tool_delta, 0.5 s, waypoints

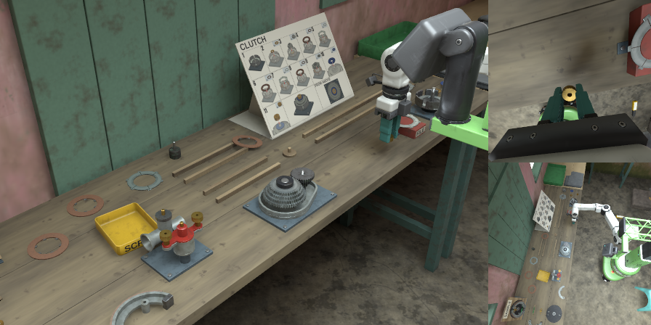R 389 738 1316, 0 100 1, 73 -1 68, 26. Base. Camera 1625, -1 53 85, 100 2 0

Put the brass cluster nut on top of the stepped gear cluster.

R509431483501501432474 B500500500
